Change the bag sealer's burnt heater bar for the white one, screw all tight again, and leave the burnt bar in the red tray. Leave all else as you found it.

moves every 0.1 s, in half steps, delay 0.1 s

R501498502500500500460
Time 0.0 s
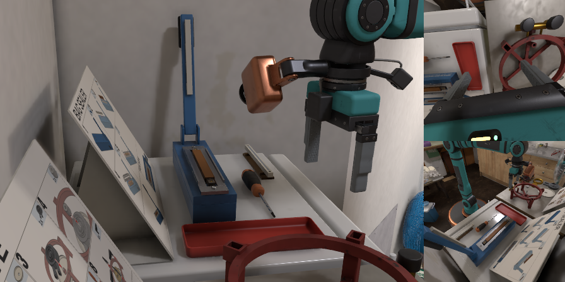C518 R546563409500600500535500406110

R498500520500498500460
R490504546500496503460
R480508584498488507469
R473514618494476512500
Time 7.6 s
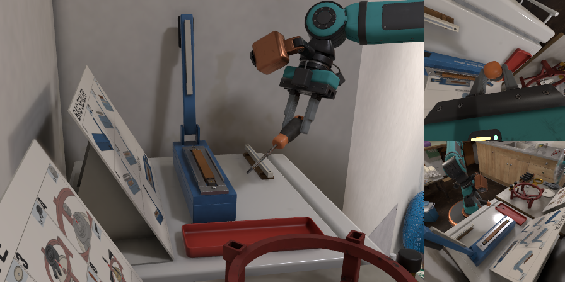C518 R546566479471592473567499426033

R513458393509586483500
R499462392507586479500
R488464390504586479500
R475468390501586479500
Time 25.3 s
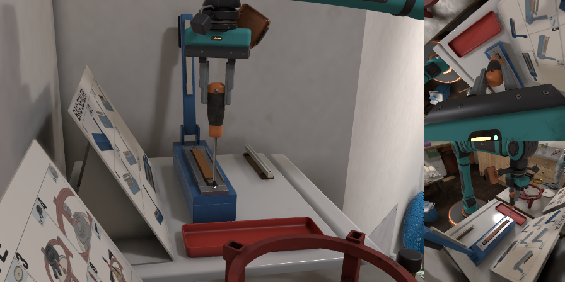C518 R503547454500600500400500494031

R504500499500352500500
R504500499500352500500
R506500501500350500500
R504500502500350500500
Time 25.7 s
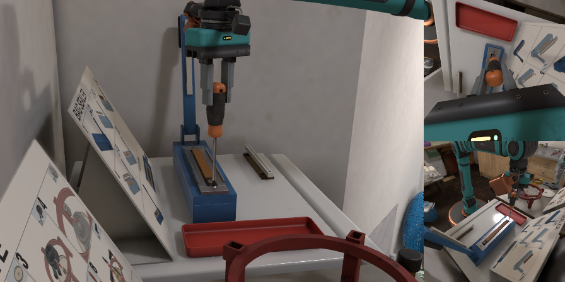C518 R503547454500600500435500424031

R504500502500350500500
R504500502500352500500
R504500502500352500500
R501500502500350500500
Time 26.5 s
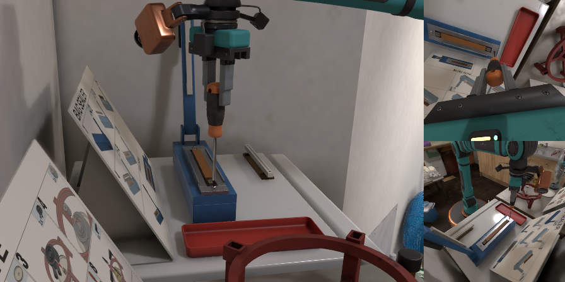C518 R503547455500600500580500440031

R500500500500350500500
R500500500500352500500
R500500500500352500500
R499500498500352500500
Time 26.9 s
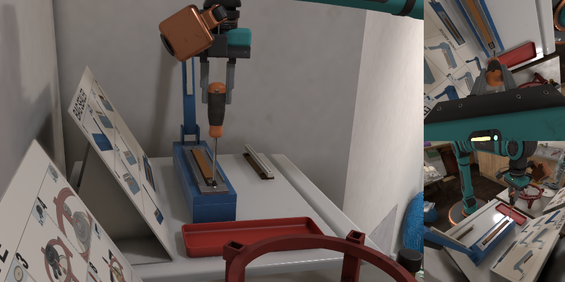C518 R503547455500600500599500517031

R499500498500350500500
R500500497500350500500
R500500497500354500500
R500494497500386500500
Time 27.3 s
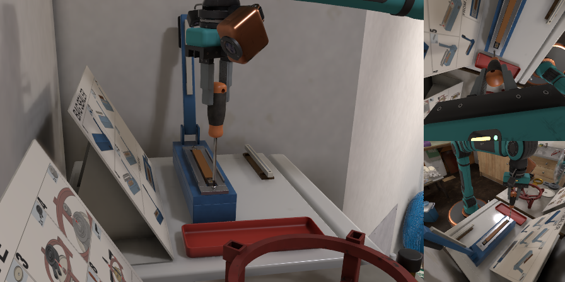C518 R502547455500600500555500583031

R500488497500430500500
R502486499500504500500
R504488499500570500500
R506492501500620500500
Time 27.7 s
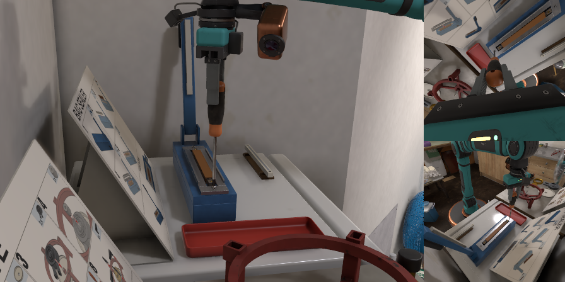C518 R502546455500600500526500597031

R504496502498640501500
R504496502498646501500
R504496502498646501500
R504496499498646501500
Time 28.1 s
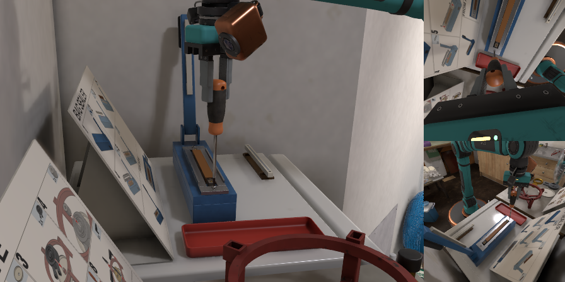C518 R502546455500600500585500553031

R504496499500646500500
R506496498500648500500
R506496498500648500500
R506498498500648500500
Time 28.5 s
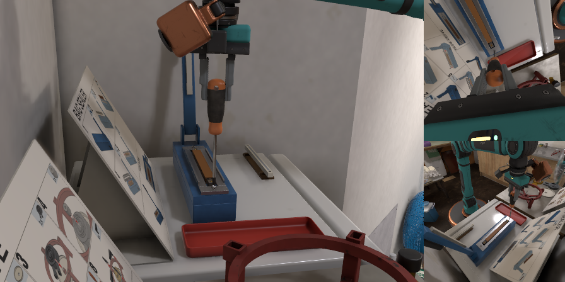C518 R503546455500600499597499475031

R504498499500646500500
R503498498500646500500
R503496498500646500500
R503496498500648500500
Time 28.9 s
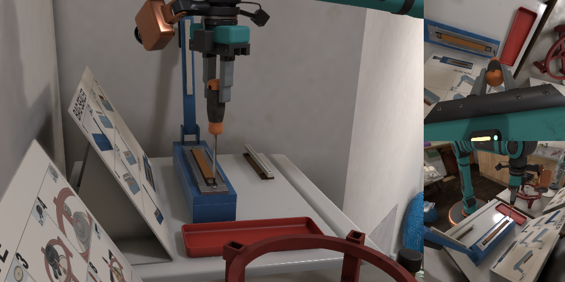C518 R503546455500600499548499412031

R503496498500648500500
R502498496502648499500
R502498496502646499500
R502498496502646499500
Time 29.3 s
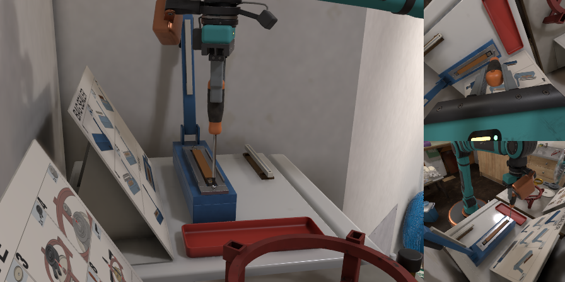C518 R503546454500600499469499405031

R500496497500646500500
R502496499500648500500
R502496499500648500500
R502498499499644498500
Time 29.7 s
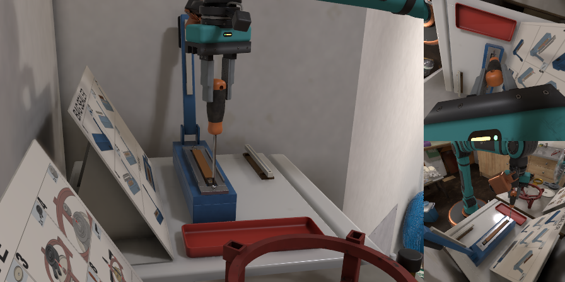C518 R503546454499600500410499457031

R502502499499614498500
R502510499499576498500
R502510499500538500500
hold
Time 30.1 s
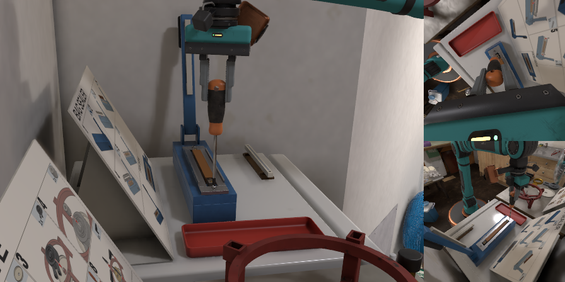C518 R503547454500600500401500517031

hold
R502500499
hold
hold
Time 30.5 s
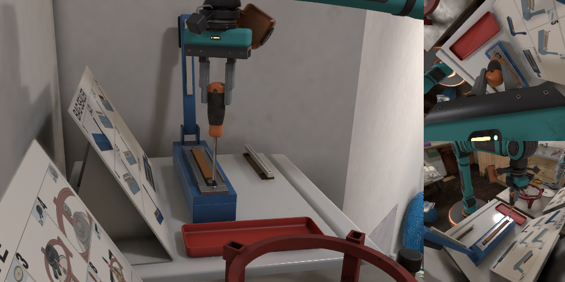C518 R503547454500600500402500521031

R503500500500454500500
R504500499500410500500
R504500499500370500500
R504500499500356500500
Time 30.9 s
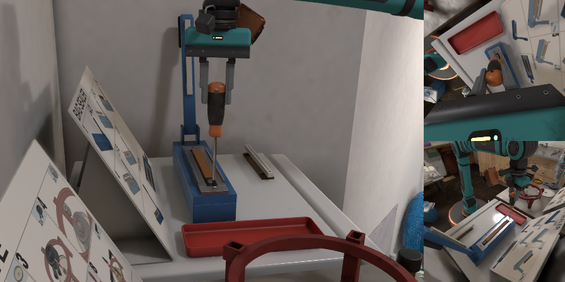C518 R503547454500600500401500485031

R504500499500352500500
R506500501500350500500
R506500501500350500500
R504500502498350501500
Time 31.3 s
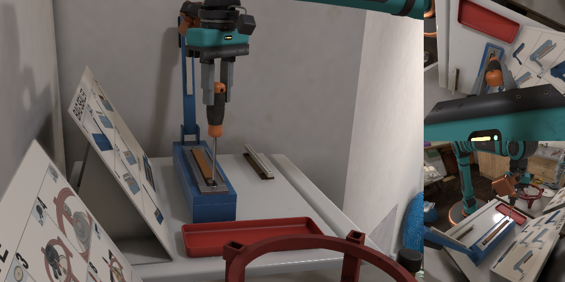C518 R503547454500600500443500418031

R504500502500352500500
R504500502500352500500
R503500500500352500500
R501500502500350500500
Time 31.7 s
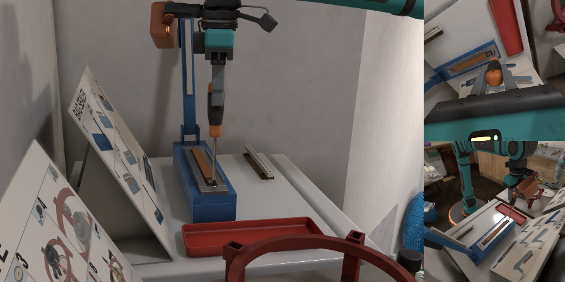C518 R503547455500600500521500402031

R501500502500350500500
R501500502500350500500
R501500502498352501500
R501500502500352500500
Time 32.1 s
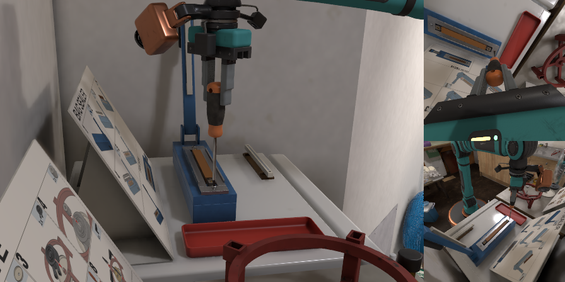C518 R503547455500600500586500448031

R498500501500350500500
R500500500500350500500
R499500498500350500500
R499500498500352500500
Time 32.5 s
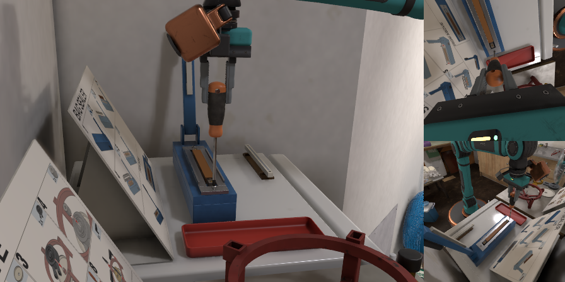C518 R503547455500600500596500527031

R499500498500352500500
R500500497500350500500
R500500497500354500500
R502494496500386500500
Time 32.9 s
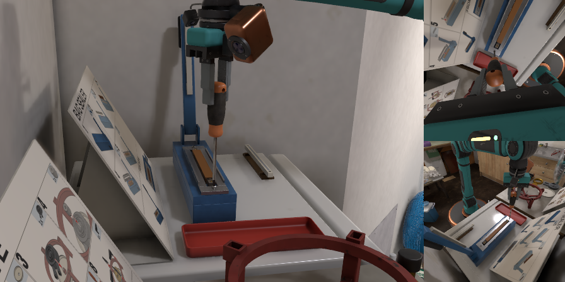C518 R502547455500600500547500588031

R500488497500432500500
R502486499500504500500
R503486500498570501500
R504492502500618500500
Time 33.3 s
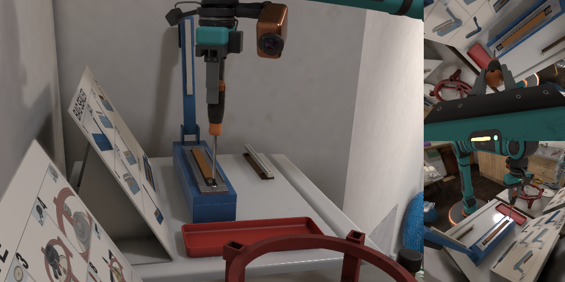C518 R502546455500600500532500595031

R504496502500640500500
R506496501500646500500
R506496501498646501500
R506496501498646501500
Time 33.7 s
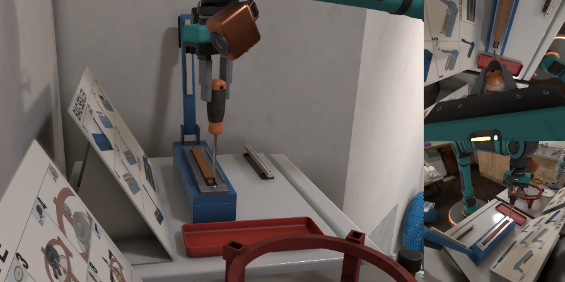C518 R502546455500600500590500544031

R506496501498646501500
R504498499500646500500
R506498498500648500500
R506498498500648500500
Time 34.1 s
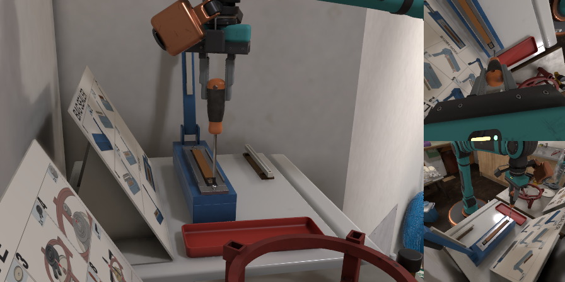C518 R503546455500600499594499465031

R505496496500648500500
R505496496500646500500
R503496498500646500500
R503498498500646500500
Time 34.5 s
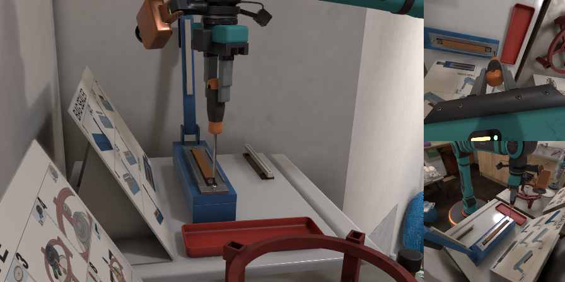C518 R503546455500600499539499408031

R503496498501648502500
R502496496502648499500
R502496496502648499500
R502498496500646500500
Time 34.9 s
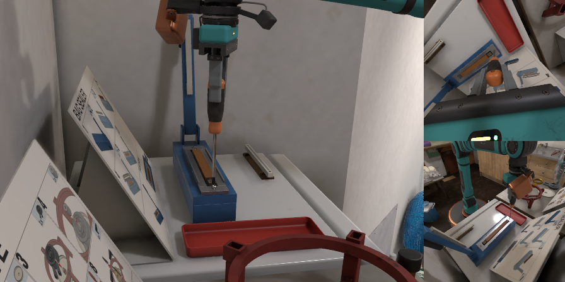C518 R503545454500600500459499409031

R500498497500646500500
R500496497500646500500
R500496497499646498500
R500498497499644498500
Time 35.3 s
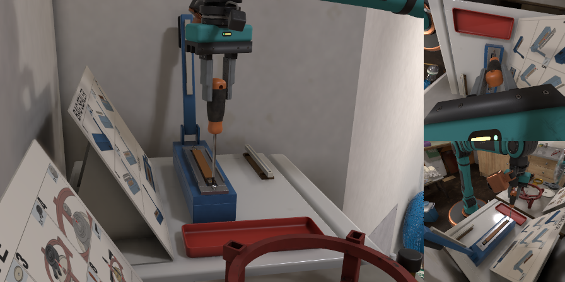C518 R503546454499600500406499466031

R502504499499616498500
R503510500500576500500
R503510500500538500500
hold
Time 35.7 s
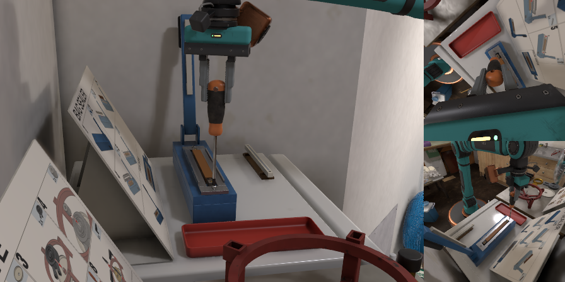C518 R503547454500600500402500518031

hold
R502500499
hold
hold
R503500500500454500500
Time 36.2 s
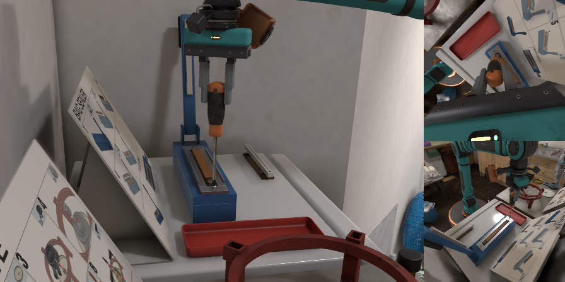C518 R503547454500600500402500520031

R503500500500410500500
R504500499500370500500
R504500499500356500500
R504500499500352500500
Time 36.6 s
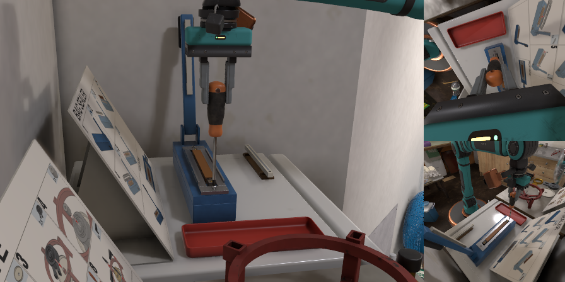C518 R503547454500600500406500465031

R506500501500350500500
R504500502500350500500
R504500502500350500500
R504500502500352500500
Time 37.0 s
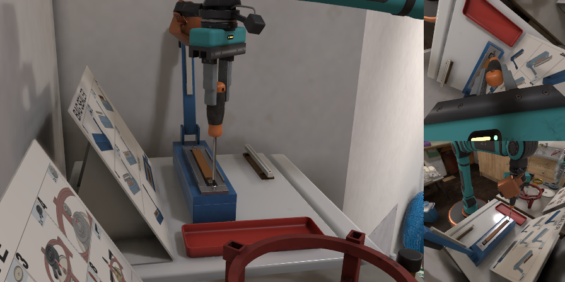C518 R503547454500600500461500408031

R504500502500352500500
R504500502500352500500
R501500502500350500500
R501500502500350500500
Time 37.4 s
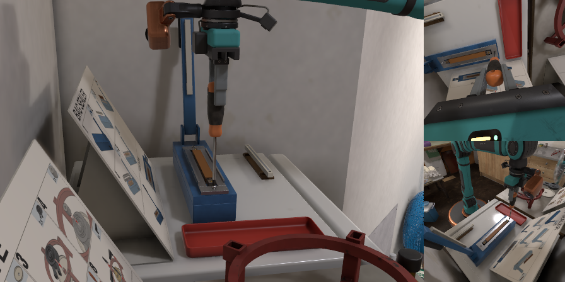C518 R503547455500600500540500408031

R501500502500350500500
R501500502500350500500
R501500502500352500500
R500500500500352500500
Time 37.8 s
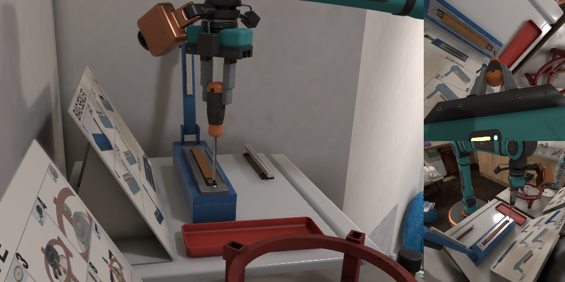C518 R503547455500600500594500467031

R500500500500352500500
R499500498500350500500
R499500498500350500500
R499500498500350500500
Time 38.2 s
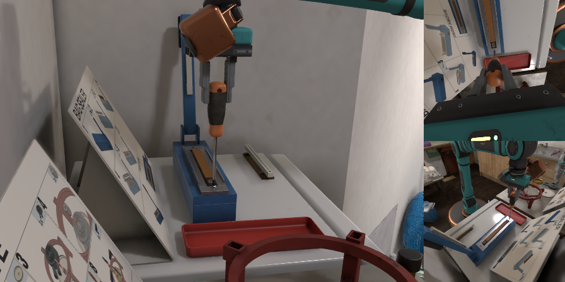C518 R502547455500600500589500546031

R500500497500350500500
R500500497500356500500
R500494497500386500500
R502488499
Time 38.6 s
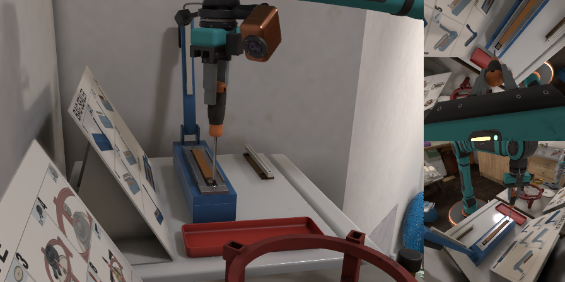C518 R502547455500600500531500595031

R502486499500504500500
R504486499500570500500
R506492501500618500500
R504496502500640500500
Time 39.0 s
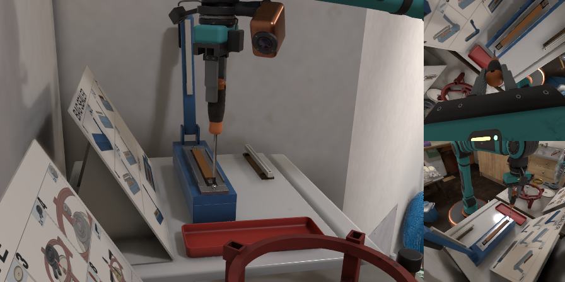C518 R502545455500600500548500587031

R504496502498646501500
R506496501498646501500
R504496499498646501500
R504496499500646500500
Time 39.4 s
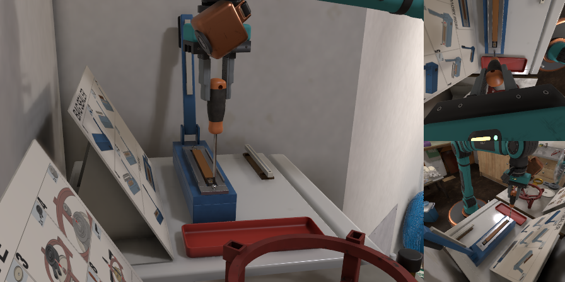C518 R502545455500600499597500525031

R504498499500648500500
R504498499500648500500
R506498498501648502500
R506496498501646502500
